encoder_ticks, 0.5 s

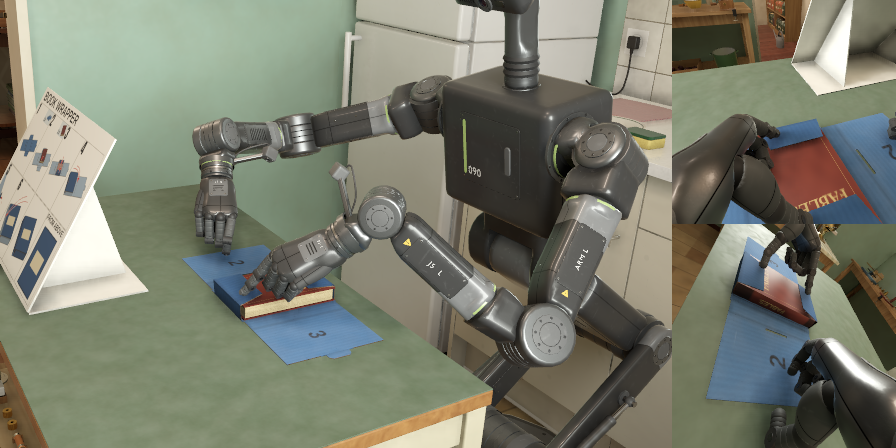R joints 67 51 -51 92 93 -68 -36, 547 -217 6, 3 7 -100, 41 91 7, 27, tips 16 18 106, 16 76 108, 6 43 74, -10 40 66, -22 39 60. L joints 50 16 -31 106 37 -79 54, 561 12 39, -2 -58 -82, -100 3 0, 69, tips 16 8 123, 15 -108 123, 6 -44 74, -10 -40 66, -22 -39 60. Torso joints 176. Base. Camera 1144 1033 589, -52 -78 -35, -84 54 5
2808,2633,1466,3096,3111,1279,1636,27,16,18,106,16,76,108,6,43,74,-10,40,66,-22,39,60,2613,2233,1696,3253,2465,1146,2664,69,16,8,123,15,-108,123,6,-44,74,-10,-40,66,-22,-39,60,176,0,0,2048

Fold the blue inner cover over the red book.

2806,2625,1462,3087,3108,1277,1629,27,16,17,106,16,76,108,6,43,74,-10,40,67,-21,39,60,2609,2234,1694,3253,2463,1151,2659,68,10,7,123,14,-111,121,6,-44,74,-10,-40,66,-21,-39,60,176,0,0,2048
